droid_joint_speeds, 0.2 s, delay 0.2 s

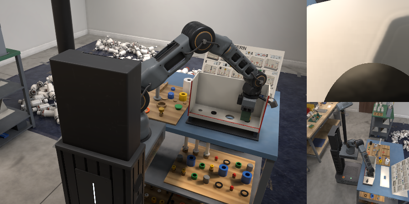R joints 52 43 85 0 52 39, 381 -414 78, -1 1 -100, -100 3 1, 30. Torso joints 483. Base. Camera -730 -365 701, 83 29 -48, 35 -94 3

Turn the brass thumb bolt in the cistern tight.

[0.03, -0.03, 0.04, -0.02, -0.02, -2.07, 0.56, 0.000, 0.000, 0.000, 0.00]
